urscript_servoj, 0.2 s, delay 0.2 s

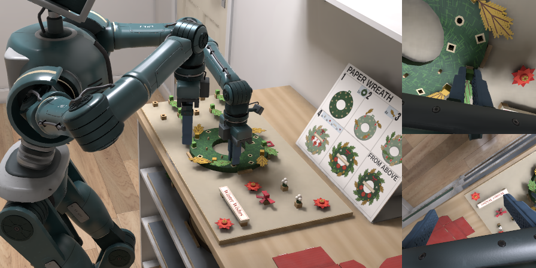R joints 127 57 -98 114 -62 102 -120, 363 -235 1150, 0 0 -100, 0 100 0, 110. L joints 91 15 -103 81 91 -77 -88, 496 33 899, 2 1 -100, 42 -91 0, 12. Torso joints 397. Base. Camera 373 -1370 1778, 2 87 -50, 100 0 3
servoj([2.2227, 0.9875, -1.7121, 1.9982, -1.0736, 1.7877, -2.1013]) # right
rq_move(0) # right
servoj([1.5858, 0.2597, -1.8041, 1.4214, 1.5958, -1.3500, -1.5431]) # left
rq_move(227) # left
set_torso([0.397])
set_base([0.000, 0.000, 0.0000])

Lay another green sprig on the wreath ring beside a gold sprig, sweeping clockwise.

servoj([1.5681, 0.2570, -1.8104, 1.4141, 1.5822, -1.3365, -1.5441]) # left
rq_move(228) # left
